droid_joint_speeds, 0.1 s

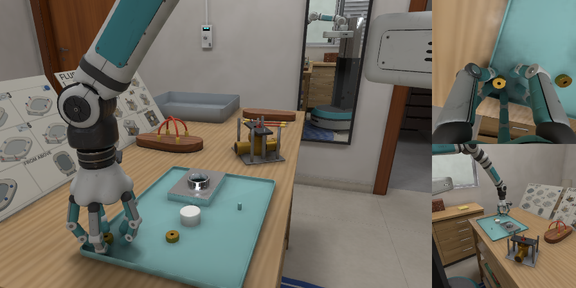R joints -50 72 72 0 37 -131, 461 477 20, 0 0 -100, -100 -1 0, 43, tips 0 -30 147, 28 -10 146, 17 24 147, -17 24 147, -29 -10 147. Torso joints 872. Base. Camera -31 593 372, 75 -56 -35, -60 -80 -1

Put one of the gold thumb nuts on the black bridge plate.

[0.01, 0.03, -0.05, 0.00, 0.03, -0.01, 0.76, 0.000, 0.016, -0.010, -0.026, 0.005, -0.010, -0.021, -0.021, -0.015, 0.016, -0.026, -0.015, 0.027, 0.011, -0.015, 0.000, 0.000, 0.000, 0.00]
